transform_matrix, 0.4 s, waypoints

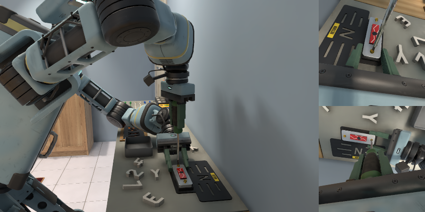R 452 -215 163, 1 1 -100, -28 96 1, 29. L 457 -212 20, -9 -86 -50, -99 10 -1, 42. Base. Camera 235 -927 381, 22 95 -22, 97 -23 -1
right matrix: -0.961 -0.276 0.011 0.452 -0.276 0.961 0.012 -0.215 -0.014 0.008 -1.000 0.163; gripper: 0.029
left matrix: -0.062 -0.994 -0.085 0.457 -0.494 0.105 -0.863 -0.212 0.867 -0.011 -0.498 0.020; gripper: 0.042
base: 0.000 0.000 0.000

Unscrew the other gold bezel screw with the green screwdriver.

right matrix: -0.841 0.540 0.011 0.454 0.540 0.841 0.008 -0.213 -0.005 0.012 -1.000 0.163; gripper: 0.000
left matrix: -0.060 -0.994 -0.086 0.457 -0.496 0.104 -0.862 -0.212 0.866 -0.009 -0.500 0.019; gripper: 0.030
